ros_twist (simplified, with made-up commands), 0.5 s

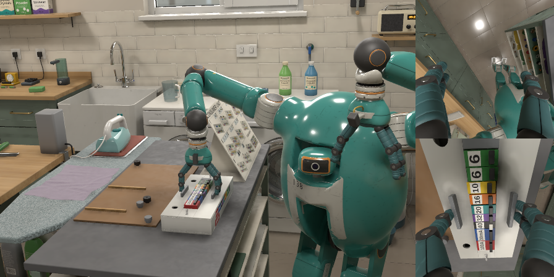R 283 -343 968, 1 1 -100, -51 86 0, 106, tips 0 -64 146, 12 60 147, -12 59 147. L 409 305 1242, 0 0 -100, 0 -100 0, 126, tips 0 75 145, 12 -74 147, -12 -74 147. Base. Camera 1386 793 1647, -68 -67 -30, -69 72 -5

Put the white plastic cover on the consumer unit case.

right_twist: {linear: {x: 0.000, y: 0.000, z: 0.005}, angular: {x: 0.00, y: 0.00, z: 0.00}}
right_gripper: {position: 0.108}
right_thumb: {thumb_x: 0.000, thumb_y: -0.060, thumb_z: -0.003}
right_index: {index_x: 0.000, index_y: 0.046, index_z: -0.002}
right_middle: {middle_x: 0.000, middle_y: 0.045, middle_z: -0.002}
left_twist: {linear: {x: 0.000, y: 0.000, z: 0.000}, angular: {x: 0.00, y: 0.00, z: 0.00}}
left_gripper: {position: 0.126}
left_thumb: {thumb_x: 0.000, thumb_y: 0.000, thumb_z: 0.000}
left_index: {index_x: 0.000, index_y: 0.000, index_z: 0.000}
left_middle: {middle_x: 0.000, middle_y: 0.000, middle_z: 0.000}
cmd_vel: {linear: {x: 0.000, y: 0.000}, angular: {z: 0.000}}
